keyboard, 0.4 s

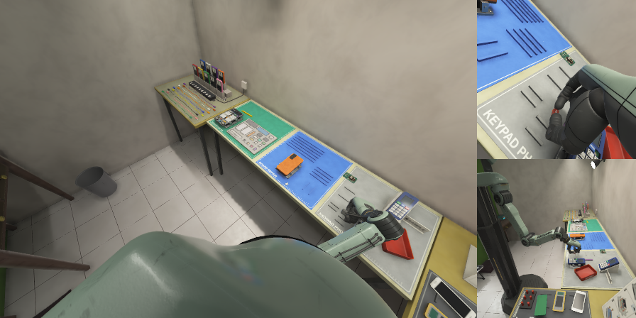R 521 763 265, 0 100 0, 55 0 84, 2, tips 23 41 128, 25 70 130, 8 54 76, -13 51 67. Base. Head 40 52. Camera 805, 0 78 62, 100 0 0

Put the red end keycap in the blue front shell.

> d12 r4 s11 e16 x2
